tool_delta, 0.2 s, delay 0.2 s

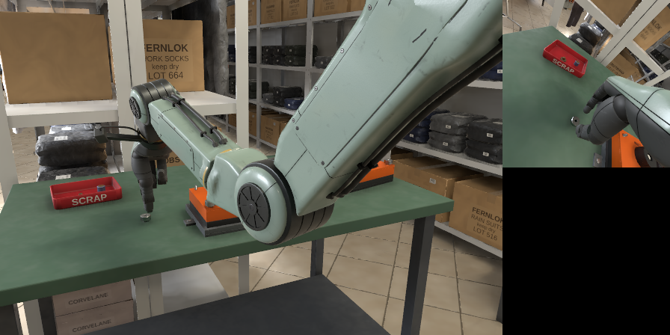R -230 317 830, 0 100 0, -32 0 95, 17, tips 19 31 148, 20 81 150, 8 53 90, -13 48 80. Base. Camera 367, 0 28 96, 100 0 0

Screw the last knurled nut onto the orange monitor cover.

R509500527500500500501t500500500i500501500m500500500r500500500 B500500500
